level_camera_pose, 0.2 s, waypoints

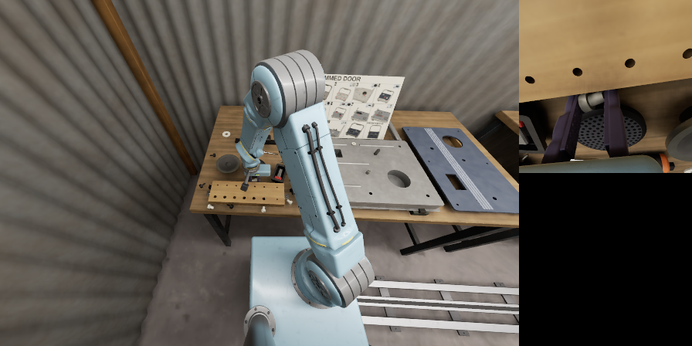R -34 636 411, 0 100 0, -100 0 1, 23. Base. Head 0 55. Camera 665, 0 82 57, 100 0 0
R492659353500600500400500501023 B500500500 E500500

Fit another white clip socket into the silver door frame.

R494652357500600500400500508000
